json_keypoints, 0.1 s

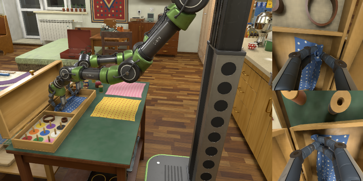R 727 -102 799, 12 0 -99, -99 2 -12, 0, tips 0 -2 144, 12 8 147, -12 0 143. L 731 98 799, 12 0 -99, 99 -2 12, 0, tips 0 7 146, 12 -8 147, -12 -7 147. Base. Camera 178 1027 1371, 11 -90 -42, -99 -13 1
{"right": {"points": [712.9, -101.9, 918.4, 736.6, -102.3, 800.3, 716.8, -101.9, 798.0], "thumb": [0.0, -2.2, 144.3], "index": [11.5, 7.8, 146.8], "middle": [-11.5, 0.0, 143.1]}, "left": {"points": [717.4, 98.2, 918.3, 741.2, 97.7, 800.2, 721.3, 98.1, 797.9], "thumb": [0.0, 7.2, 145.9], "index": [11.5, -8.2, 147.0], "middle": [-11.5, -6.9, 146.8]}, "base": [0.0, 0.0, 0.000]}

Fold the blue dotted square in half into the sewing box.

{"right": {"points": [713.6, -101.8, 916.9, 738.3, -102.3, 799.0, 718.4, -101.8, 796.5], "thumb": [0.0, 25.9, 124.6], "index": [11.5, -18.7, 132.3], "middle": [-11.5, -15.7, 133.9]}, "left": {"points": [717.7, 98.3, 916.6, 742.1, 97.7, 798.7, 722.3, 98.2, 796.3], "thumb": [0.0, -25.6, 124.1], "index": [11.5, 17.9, 132.2], "middle": [-11.5, 18.6, 132.4]}, "base": [0.1, 0.0, 0.000]}
